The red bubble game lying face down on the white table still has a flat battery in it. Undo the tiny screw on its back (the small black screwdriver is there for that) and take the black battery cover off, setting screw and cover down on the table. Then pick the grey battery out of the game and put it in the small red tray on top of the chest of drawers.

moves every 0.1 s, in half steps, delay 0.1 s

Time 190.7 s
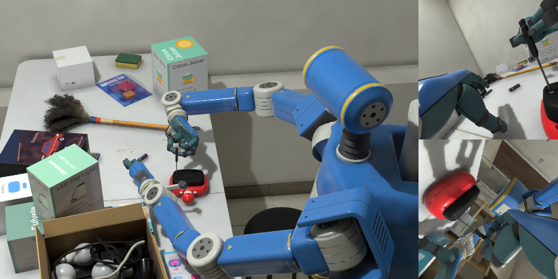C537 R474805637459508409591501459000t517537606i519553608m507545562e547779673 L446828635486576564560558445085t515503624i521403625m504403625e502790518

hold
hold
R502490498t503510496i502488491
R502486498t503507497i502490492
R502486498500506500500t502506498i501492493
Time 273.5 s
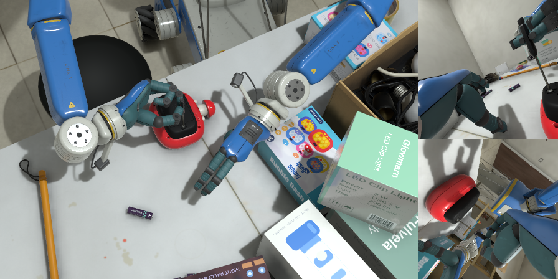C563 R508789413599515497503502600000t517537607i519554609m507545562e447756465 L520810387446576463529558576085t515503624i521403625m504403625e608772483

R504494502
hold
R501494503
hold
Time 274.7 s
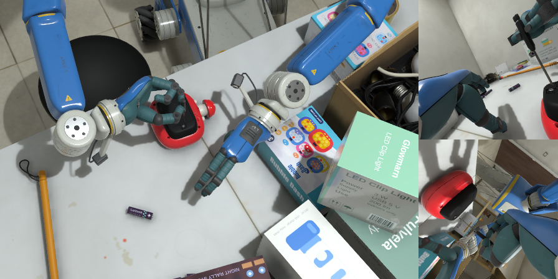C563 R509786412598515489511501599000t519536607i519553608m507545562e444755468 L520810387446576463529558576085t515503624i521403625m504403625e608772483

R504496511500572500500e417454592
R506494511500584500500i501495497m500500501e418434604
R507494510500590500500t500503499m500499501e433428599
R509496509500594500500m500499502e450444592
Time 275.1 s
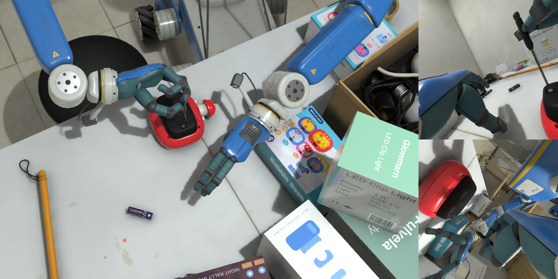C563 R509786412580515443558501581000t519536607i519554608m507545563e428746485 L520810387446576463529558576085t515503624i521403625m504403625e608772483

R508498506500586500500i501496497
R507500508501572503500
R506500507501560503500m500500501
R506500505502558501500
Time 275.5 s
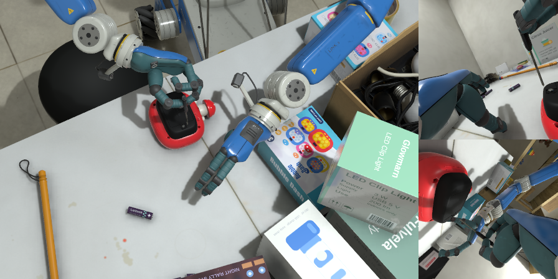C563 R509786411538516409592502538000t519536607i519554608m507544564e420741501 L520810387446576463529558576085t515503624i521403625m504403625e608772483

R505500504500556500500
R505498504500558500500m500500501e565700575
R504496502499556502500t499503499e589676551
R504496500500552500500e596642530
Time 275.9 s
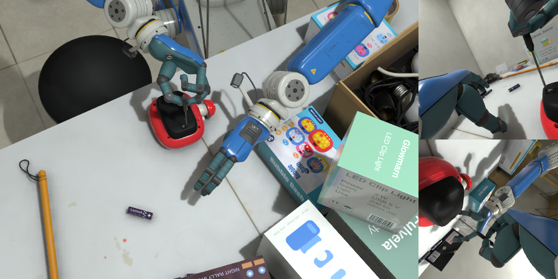C563 R508786411500516401600502500000t519536607i519554608m507544565e426774517 L520810387446576463529558576085t515503624i521403625m504403625e608772483

R504496500500544500500
R504498502500530500500
R503496503500516500500
hold
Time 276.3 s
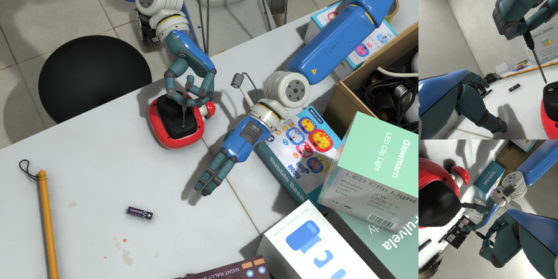C563 R508786411473516405596502473000t518536607i519554608m507544566e443797521 L520810387446576463529558576085t515503624i521403625m504403625e608772483

R501498503
hold
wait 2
R503502503
R503508503
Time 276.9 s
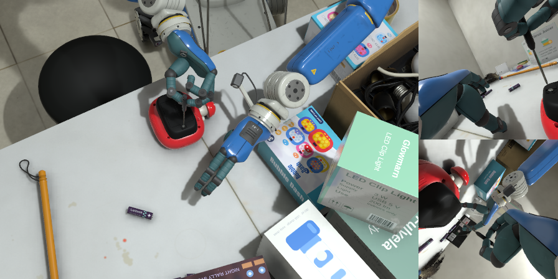C563 R508786411472516405596502472000t518536607i519554608m507544566e445798522 L520810387446576463529558576085t515503624i521403625m504403625e608772483

R501510503
R501506503
R501502503
hold
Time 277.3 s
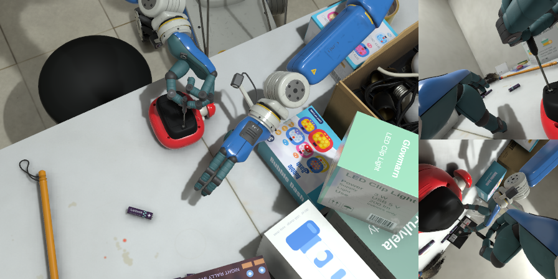C563 R508788411472516405596502472000t518536607i519554608m507544566e446799523 L520810387446576463529558576085t515503624i521403625m504403625e608772483

hold
hold
hold
R502500501t501506497i502492495m500500501
R502504501t501511494i502488492
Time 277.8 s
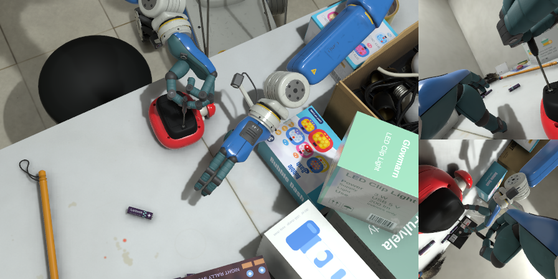C563 R508789411472516405596502472000t518536607i519554608m507544566e446799523 L520810387446576463529558576085t515503624i521403625m504403625e608772483

Rt502515492i503486490m500500499
R499504502500498500500m500500498
R497502503500484500500t503514492i502485489m500500497
R497500503500470500500m500501498
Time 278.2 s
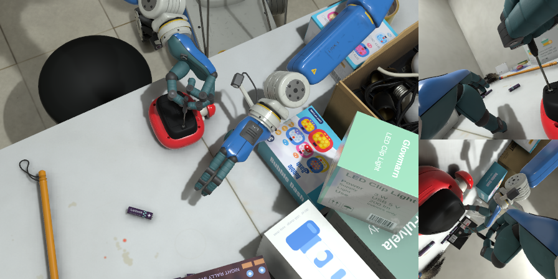C563 R508789411474516405597502474000t516537607i519554608m507544565e446799523 L520810387446576463529558576085t515503624i521403625m504403625e608772483

R497500503502462501500
R497500503502460501500
R496502500500458500500
R497502501500460500500
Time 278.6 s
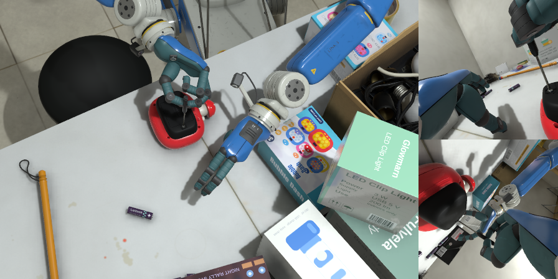C563 R508789412499516401600502500000t517537606i519554608m507545563e430782519 L520810387446576463529558576085t515503624i521403625m504403625e608772483

R497502503500460500500
R496502500502460501500
R496500500502460501500
R494500499502460501500
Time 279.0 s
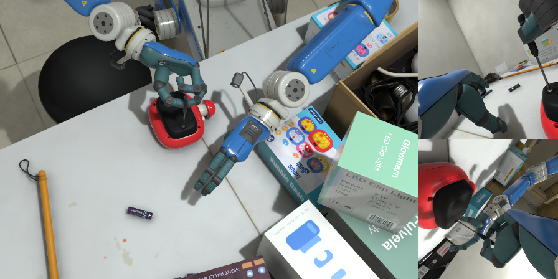C563 R509789412526516405596502527000t516537606i519554608m507545563e420758510 L520810387446576463529558576085t515503624i521403625m504403625e608772483

R494500499500460500500
R494500499500460500500
R496500500500460500500
R496500500500458500500
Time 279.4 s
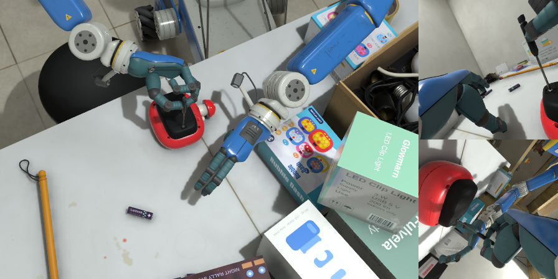C563 R509789412551515416585502552000t517537606i519554608m507545563e421742500 L520810387446576463529558576085t515503624i521403625m504403625e608772483

R496500500499460502500
R498500499501460503500
R498500499502460501500
R498502499500460500500
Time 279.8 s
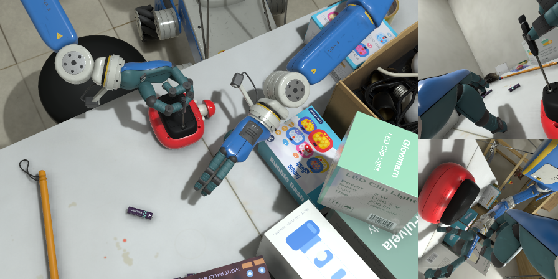C563 R509789412573516433568502574000t517537606i519554608m507545563e424742492 L520810387446576463529558576085t515503624i521403625m504403625e608772483

R498502499500458500500
R498502499501458503500
R498502499501460503500t504513493m500500499
R499502497500460500500
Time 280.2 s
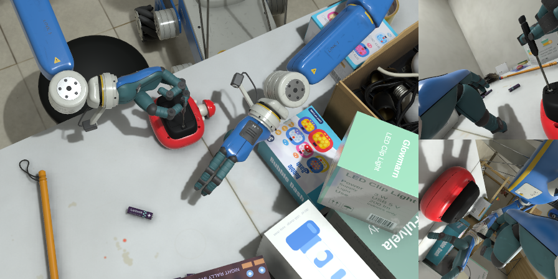C563 R508789412588516456544502590000t517537606i519554608m507545563e429748483 L520810387446576463529558576085t515503624i521403625m504403625e608772483

R499502497500460500500
R501502498500460500500
R501502498499460502500
R501502498500462500500
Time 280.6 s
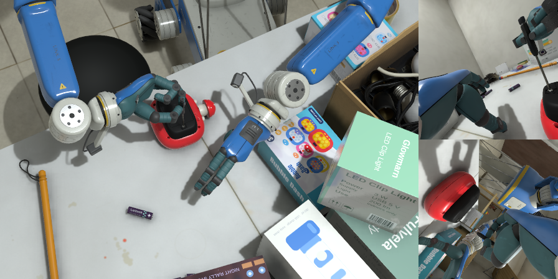C563 R508789413597515482518502598000t517537606i519554608m507545562e438754473 L520810387446576463529558576085t515503624i521403625m504403625e608772483

R503502499502474501500
hold
hold
R500502504
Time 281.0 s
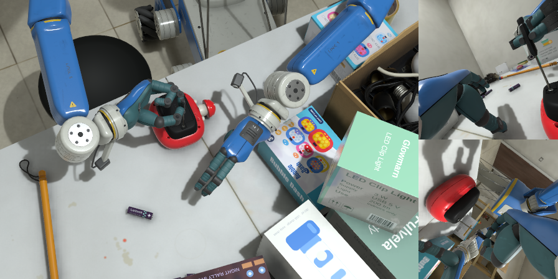C563 R509789413599516496503502600000t517537606i519554608m507545562e446756465 L520810387446576463529558576085t515503624i521403625m504403625e608772483

hold
R501500503
R502498501
R502496501
R501494503498500499500
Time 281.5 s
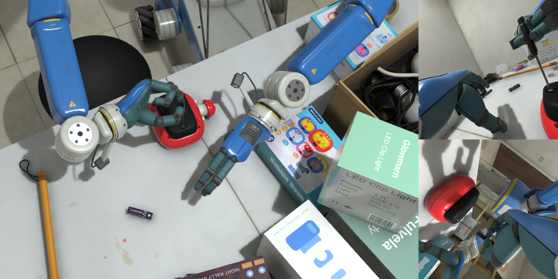C563 R508789413599516496503502600000t517537606i519554608m507545562e446756466 L520810387446576463529558576085t515503624i521403625m504403625e608772483

hold
hold
hold
R503490503t503510496i503488490
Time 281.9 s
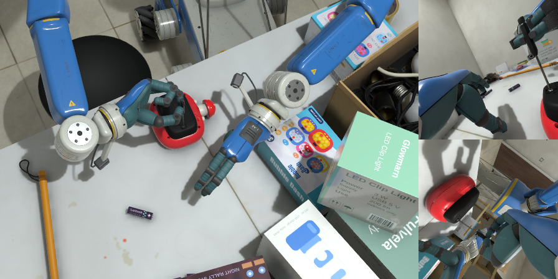C563 R508789413599516496504502600000t518537606i519554608m507545562e446756466 L520810387446576463529558576085t515503624i521403625m504403625e608772483

R503484503t503507498i502489492
R501484503500506500500t502506499i502491494
R501488503500516500500t501505498i502493495
R502494505500534500500t500505498i501494496e452482544
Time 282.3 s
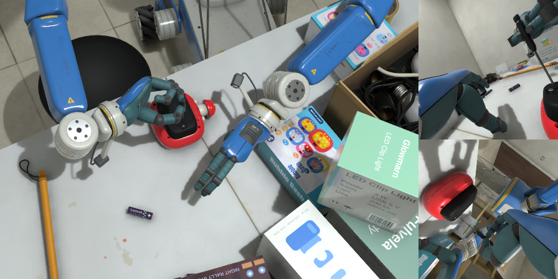C563 R509787413599516493506502600000t519536607i520553608m507545562e445755466 L520810387446576463529558576085t515503624i521403625m504403625e609772483

R503496508500552500500
R502496510500572500500t499504498i500495496
R504494511501586498500i501495497m500500501
R507494510501592498500i501496497e436432598
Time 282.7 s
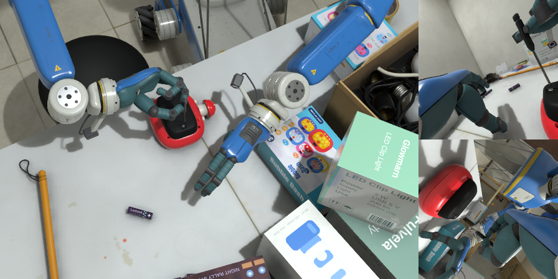C563 R509787412588516456545502589000t519536607i519554608m507545562e432749479 L520810387446576463529558576085t515503624i521403625m504403625e608772483

R507494508501592498500m500499502e452440588 Le496498498
R507498508500584500500t500503498
R507504508502570501500
R506500505502560501500m500500501
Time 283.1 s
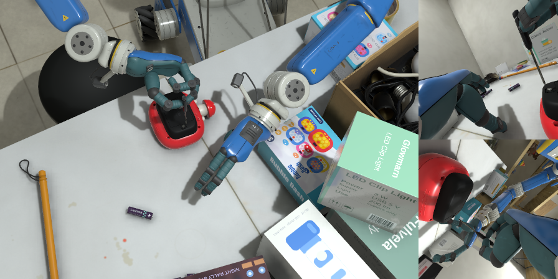C563 R509786411548515413588501548000t519536607i519554608m507544564e421738498 L520810387446576463529558576085t515503624i521403625m504403625e608772483

R505500504500556500500
R504498506500554500500
R505498504502556501500m500500501e563700579
R505498502502556501500t499503499e592682559
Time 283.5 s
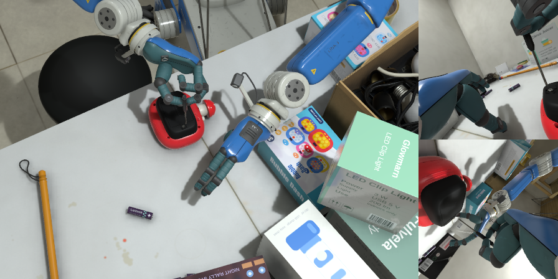C563 R508786411511516402599501511000t519536607i519554608m507544565e422763513 L520810387446576463529558576085t515503624i521403625m504403625e609772483

R504496500500552500500e602650537
R504496500500544500500
R504498502500532500500
R504498502500518500500
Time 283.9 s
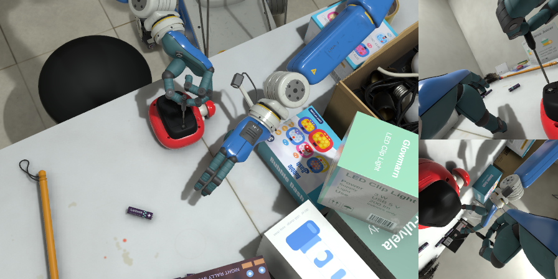C563 R508786411478517404597501478000t518536607i519554608m507544566e440794522 L520810387446576463529558576085t515503624i521403625m504403625e608772483

R501498503500508500500
hold
hold
hold
hold
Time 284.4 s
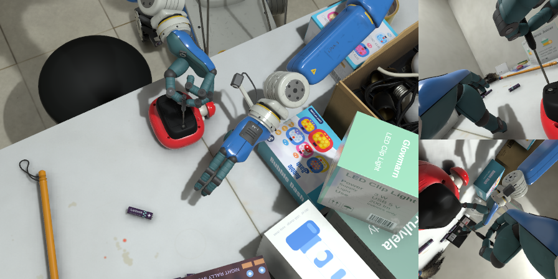C563 R507786411472517405596501472000t518536607i519554608m507544566e447800523 L520810387446576463529558576085t515503624i521403625m504403625e608772483

R504502502
R505508502
R505510502
R504506502
R501502503
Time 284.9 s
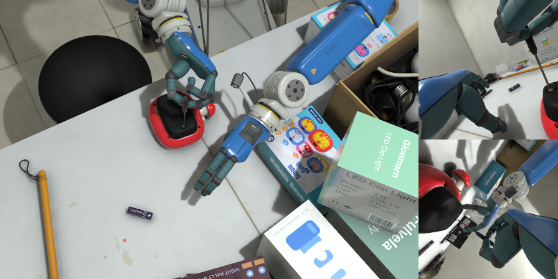C563 R508788411473517405596501472000t518536607i519554608m507544566e448801523 L520810387446576463529558576085t515503624i521403625m504403625e608772483

hold
hold
hold
hold
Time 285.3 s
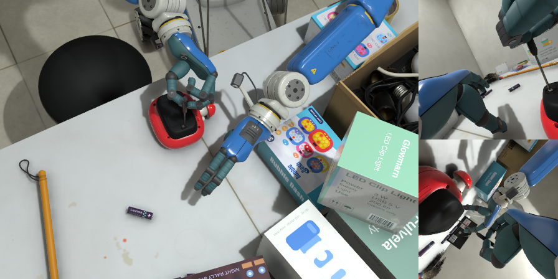C563 R508789411473517405596501472000t517535607i519554608m507544566e448801524 L520810387446576463529558576085t515503624i521403625m504403625e608772483

R502502501t502507497i501493496m500500501
R502504501t502512494i502489493
Rt503516492i503486490m500500499
R499504502500498500500m500500498
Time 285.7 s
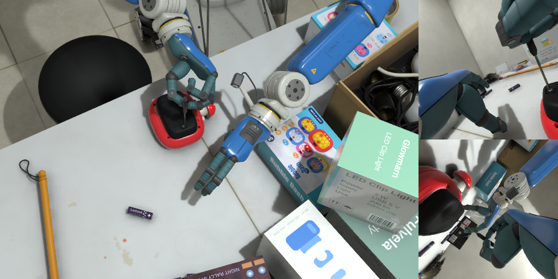C563 R508789411473516405596501472000t517535607i519554608m507544566e448801524 L520810387446576463529558576085t515503624i521403625m504403625e608772483

R499502502500484500500t503516491m500500497
R497502501500470500500m500501498
R496502500500462500500
R496502500500460500500
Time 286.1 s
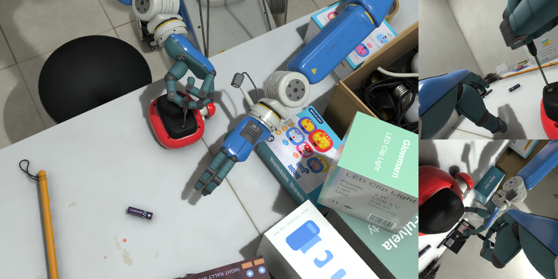C563 R508789411483516403598501482000t516536607i519554608m507545564e440794523 L520810387446576463529558576085t515503624i521403625m504403625e608772483

R497502501500460500500
R497502501500460500500
R497502501502460501500
R496500500502460501500
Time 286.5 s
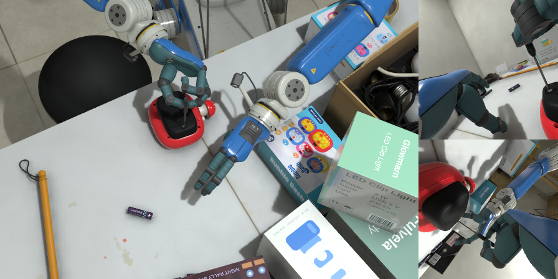C563 R509789411510516402600501510000t516536607i519554608m507545563e424771515 L520810387446576463529558576085t515503624i521403625m504403625e608772483

R496500498501460498500
R496500498501460498500
R496500500500460500500
R496500500499460502500
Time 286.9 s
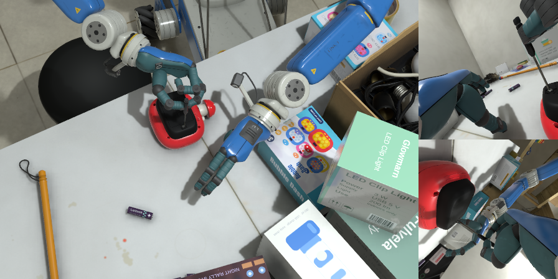C563 R509790411536516408593500537000t515536607i519554608m507545563e420748504 L520810387446576463529558576085t515503624i521403625m504403625e608772483

R496500500500460500500
R496500500502458501500
R496500500502458501500
R498500499500460500500
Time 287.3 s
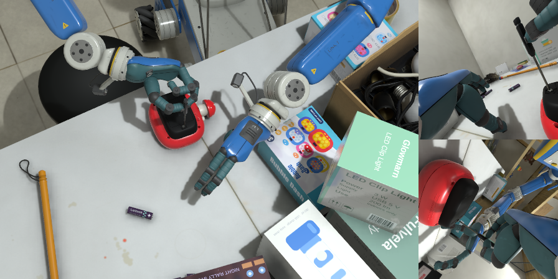C563 R509789412560516422579500561000t516536607i519554608m507545563e423741495 L520810387446576463529558576085t515503624i521403625m504403625e608772483

R500500500500460500500t505516491
R500500500499460502500
R500500500499460502500
R500502500500458500500
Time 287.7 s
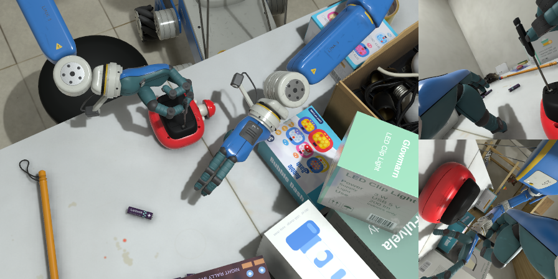C563 R509789412579516441560501580000t517536607i519554608m507545563e427745487 L520810387446576463529558576085t515503624i521403625m504403625e608772483

R500502500502460501500
R500502500502460501500
R501500498501460503500
R501500498500458500500
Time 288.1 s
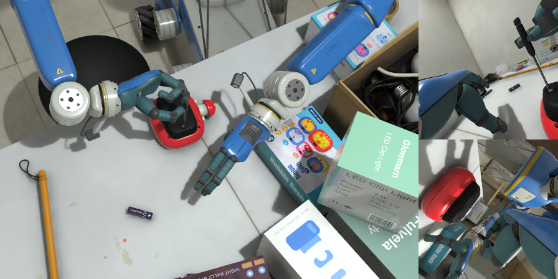C563 R509790412592516465535501594000t517536607i519554608m507545563e434751478 L520810387446576463529558576085t515503624i521403625m504403625e608772483

R503500499500458500500
R503500499500462500500
R504500502501476503500
R503500503502490501500
